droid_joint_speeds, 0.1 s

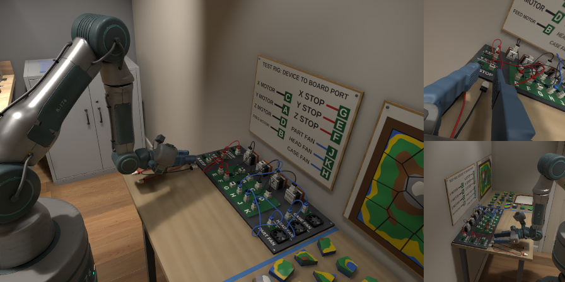R joints -53 44 138 -154 76 -5, 448 382 53, 86 43 -27, 47 -87 11, 29. Torso joints 159. Base. Camera 431 -500 628, 9 87 -49, 100 -8 5

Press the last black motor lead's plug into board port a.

[0.02, 0.06, -0.03, -0.02, 0.03, 0.02, 0.67, 0.000, 0.000, 0.000, 0.00]
